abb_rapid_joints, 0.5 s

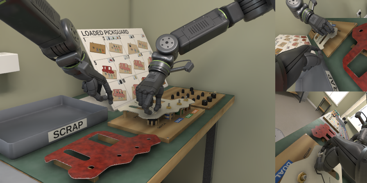R joints 71 18 -109 78 118 -41 -72, 433 41 30, -2 4 -100, -35 93 4, 12, tips 14 21 91, 14 55 92, 5 36 59, -8 34 52, -18 33 47. L joints 72 55 -103 97 98 -30 -48, 496 190 66, 13 4 -99, -27 96 0, 0, tips 28 -66 80, 24 -92 102, 5 -33 54, -8 -32 50, -19 -32 46. Torso joints 849. Base. Camera -68 461 273, 78 -57 -26, -59 -81 1
T_ROB_R: MoveAbsJ [71.0,17.5,-108.5,77.8,118.2,-40.9,-71.5], vmax, fine, tool0;
T_ROB_R: g_MoveTo 11.8;
T_ROB_R: Set_thumb [14.0,21.1,91.0];
T_ROB_R: Set_index [14.5,54.9,91.7];
T_ROB_R: Set_middle [5.3,36.3,58.6];
T_ROB_R: Set_ring [-8.1,33.6,52.5];
T_ROB_R: Set_little [-18.1,33.3,46.9];
T_ROB_L: MoveAbsJ [71.5,55.3,-102.7,96.6,97.7,-29.5,-47.6], vmax, fine, tool0;
T_ROB_L: g_MoveTo 0.0;
T_ROB_L: Set_thumb [27.5,-65.7,79.8];
T_ROB_L: Set_index [23.9,-92.4,102.2];
T_ROB_L: Set_middle [4.6,-33.3,54.1];
T_ROB_L: Set_ring [-8.3,-31.9,49.6];
T_ROB_L: Set_little [-18.5,-32.0,45.9];
Set_torso [849.5];
Set_base [0.0,0.0,0.0];

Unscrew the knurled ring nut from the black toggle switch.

T_ROB_R: MoveAbsJ [87.5,13.6,-135.7,91.7,103.7,-3.3,-20.6], vmax, fine, tool0;
T_ROB_R: g_MoveTo 7.5;
T_ROB_R: Set_thumb [15.1,25.4,89.6];
T_ROB_R: Set_index [15.3,52.2,90.7];
T_ROB_R: Set_middle [5.3,36.3,61.5];
T_ROB_R: Set_ring [-8.1,34.5,54.4];
T_ROB_R: Set_little [-17.2,33.0,49.3];
T_ROB_L: MoveAbsJ [71.6,55.3,-102.7,96.6,97.6,-29.6,-47.5], vmax, fine, tool0;
T_ROB_L: g_MoveTo 0.3;
T_ROB_L: Set_thumb [27.5,-65.8,79.6];
T_ROB_L: Set_index [23.8,-91.5,102.4];
T_ROB_L: Set_middle [4.6,-33.3,54.0];
T_ROB_L: Set_ring [-8.4,-32.0,49.5];
T_ROB_L: Set_little [-18.4,-31.6,46.3];
